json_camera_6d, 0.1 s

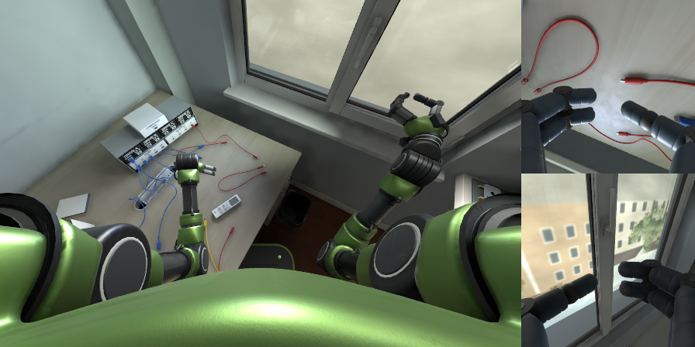R 436 -230 511, -9 -94 34, -99 12 5, 21, tips 0 -19 130, 12 19 131, -12 18 131. L -263 -12 898, 36 18 92, -91 -17 39, 25, tips 0 22 129, 12 -20 130, -12 -20 130. Base. Head 0 62. Camera 1620, 0 -47 -88
{"right": {"position": [0.436, -0.230, 0.511], "rotation": [0.090, 0.334, 0.938, -0.992, 0.116, 0.054], "gripper": 0.021, "thumb": [0.000, -0.019, 0.130], "index": [0.012, 0.019, 0.131], "middle": [-0.012, 0.018, 0.131]}, "left": {"position": [-0.263, -0.012, 0.898], "rotation": [-0.228, 0.969, -0.100, -0.905, -0.173, 0.388], "gripper": 0.025, "thumb": [0.000, 0.022, 0.129], "index": [0.012, -0.020, 0.130], "middle": [-0.012, -0.020, 0.130]}, "base": [0.000, 0.000, 0.000], "head": [-0.001, 1.081]}

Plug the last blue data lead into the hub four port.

{"right": {"position": [0.436, -0.230, 0.511], "rotation": [0.090, 0.334, 0.938, -0.992, 0.116, 0.054], "gripper": 0.020, "thumb": [0.000, -0.019, 0.129], "index": [0.012, 0.019, 0.131], "middle": [-0.012, 0.018, 0.131]}, "left": {"position": [-0.258, -0.025, 0.889], "rotation": [0.127, 0.990, -0.057, -0.901, 0.139, 0.411], "gripper": 0.025, "thumb": [0.000, 0.022, 0.129], "index": [0.012, -0.020, 0.130], "middle": [-0.012, -0.020, 0.130]}, "base": [0.000, 0.000, 0.000], "head": [-0.002, 1.081]}
